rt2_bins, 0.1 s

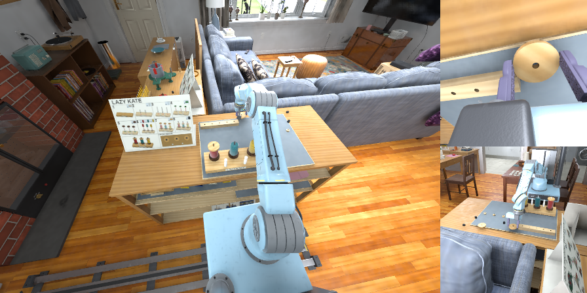R 778 -86 60, 21 -1 -98, -3 -100 0, 55. Base. Head -10 52. Camera 14 171 716, 61 -11 -79, -18 -98 0

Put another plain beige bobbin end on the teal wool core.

0 114 134 139 128 128 128 94 128 128 128 128 128
